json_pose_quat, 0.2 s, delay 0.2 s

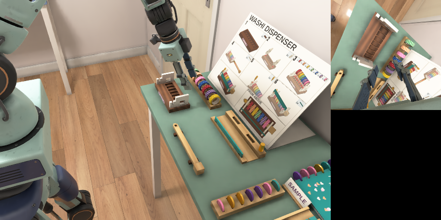R 564 218 101, 38 -5 -92, 62 75 22, 54. Base. Camera 212 -503 672, 25 70 -67, 94 -34 0
{"arm": {"position": [0.564, 0.218, 0.101], "rotation": [0.193, 0.350, 0.915, 0.045], "gripper": 0.054}, "base": [0.000, 0.000, 0.000]}

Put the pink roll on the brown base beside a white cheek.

{"arm": {"position": [0.591, 0.239, 0.098], "rotation": [0.165, 0.479, 0.859, 0.066]}}
